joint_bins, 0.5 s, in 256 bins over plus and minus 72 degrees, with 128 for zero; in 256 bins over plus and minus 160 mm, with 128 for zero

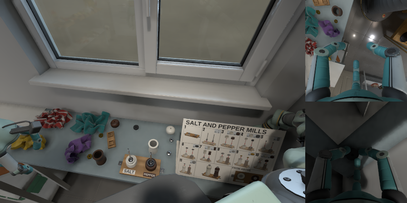R joints 47 71 -110 38 -40 58 108, 289 -691 18, 13 18 -98, 99 -12 11, 26, tips 0 -25 145, 14 8 143, -17 14 144. L joints 131 49 -126 129 -97 86 -112, 374 237 380, 0 0 -100, -92 -40 0, 60, tips 0 38 147, 33 -19 147, -33 -19 146. Torso joints 492. Base. Head -21 44. Camera 101 -31 751, 67 -26 -70, -36 -93 0

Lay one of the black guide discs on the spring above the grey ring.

131 127 122 125 119 125 136 17 128 127 128 129 128 129 128 129 128 128 128 128 128 128 128 128 107 128 128 128 128 128 128 128 128 128 128 128 128 128 128 128
